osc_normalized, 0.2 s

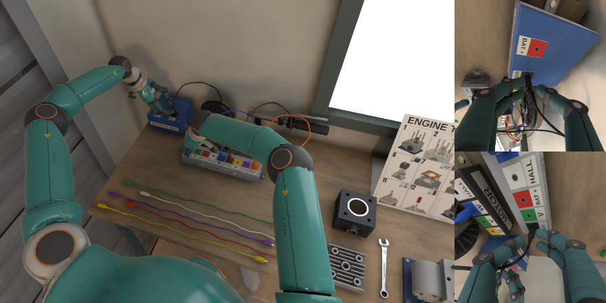R 575 221 885, 29 40 -87, -95 22 -22, 17, tips 0 -18 145, 12 17 147, -12 17 147. L 685 352 920, 31 -40 -86, 94 25 22, 17, tips 0 18 145, 12 -16 146, -12 -17 146. Base. Camera 5 -138 1685, 57 22 -79, 34 -94 -2

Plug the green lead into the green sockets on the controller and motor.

[-0.033, -0.085, 0.134, -0.040, 0.014, 0.012, 0.68, 0.000, 0.000, 0.000, 0.000, 0.000, 0.000, 0.000, 0.000, 0.000, -0.050, 0.038, 0.112, 0.034, 0.021, -0.014, 0.68, 0.000, 0.000, 0.000, 0.000, 0.000, 0.000, 0.000, 0.000, 0.000, 0.000, 0.000, 0.000]
